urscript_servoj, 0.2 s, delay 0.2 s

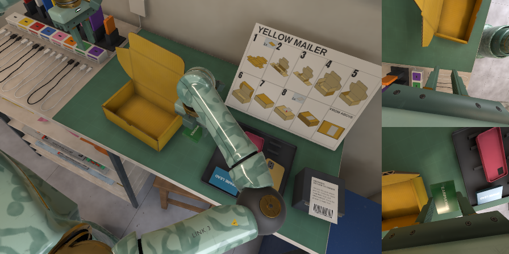R joints 102 42 -79 105 124 -119 103, 545 -197 115, 13 -2 -99, -2 -100 2, 53. L joints 111 38 -69 88 153 -141 18, 554 204 233, 0 -11 -99, -100 1 0, 29. Torso joints 205. Base. Camera 171 -353 747, 49 23 -84, 51 -85 7
servoj([1.7797, 0.7396, -1.3856, 1.8307, 2.1580, -2.0805, 1.7960]) # right
rq_move(133) # right
servoj([1.9287, 0.6683, -1.2088, 1.5403, 2.6782, -2.4692, 0.3125]) # left
rq_move(187) # left
set_torso([0.205])
set_base([0.000, 0.000, 0.0000])

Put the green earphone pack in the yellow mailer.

servoj([1.8365, 0.4143, -1.4518, 1.7041, 2.1609, -2.0509, 2.0047]) # right
rq_move(156) # right
set_base([0.000, 0.000, 0.0003])
